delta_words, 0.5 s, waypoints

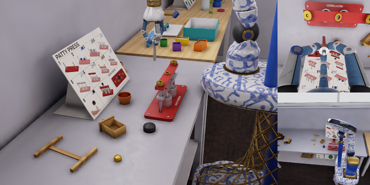R 56 411 1312, 1 100 0, -72 0 -70, 21, tips 0 -18 146, 16 9 146, -16 9 146. Base. Camera 669, -1 45 89, 100 3 0

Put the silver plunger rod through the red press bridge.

R right 43 down 3 near 73 cw 2 close 14t500507497i487493493m512494494 B500500500
